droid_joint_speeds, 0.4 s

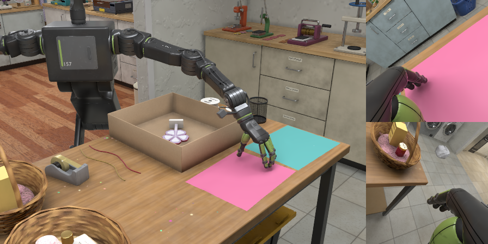R joints 72 79 -45 130 -103 88 -132, 398 -309 244, 0 0 -100, 100 0 0, 96, tips 15 -12 123, 21 106 124, 4 106 125, -13 107 122, -28 104 102. L joints 73 61 -86 36 77 -43 32, 542 692 26, 4 -3 -100, -67 -74 0, 96, tips 15 12 123, 21 -103 125, 4 -106 126, -13 -107 121, -28 -104 102. Torso joints 375. Camera 1760 454 699, -92 0 -40, 0 100 -1

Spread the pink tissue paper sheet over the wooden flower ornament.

[0.00, -0.01, 0.00, -0.01, -0.01, 0.01, 0.00, 0.00, 0.000, 0.000, 0.000, 0.000, 0.000, 0.000, 0.000, 0.000, 0.000, 0.000, 0.000, 0.000, 0.000, 0.000, 0.000, -0.10, -0.08, 0.04, -0.14, 0.06, 0.09, -0.07, 0.00, 0.000, 0.000, 0.000, 0.000, 0.000, 0.000, 0.000, 0.000, 0.000, 0.000, 0.000, 0.000, 0.000, 0.000, 0.000, 0.000]
